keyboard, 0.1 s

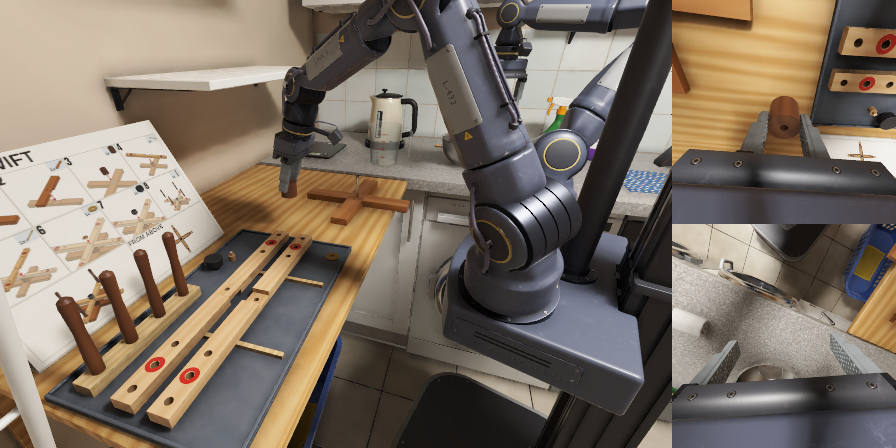R 454 145 1000, 0 100 0, -99 0 -15, 110. L -115 283 749, -23 97 8, -34 -1 -94, 36. Base. Camera 401, 0 46 89, 100 1 0

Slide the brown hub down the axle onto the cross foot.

L> d16 r4 w17 x36
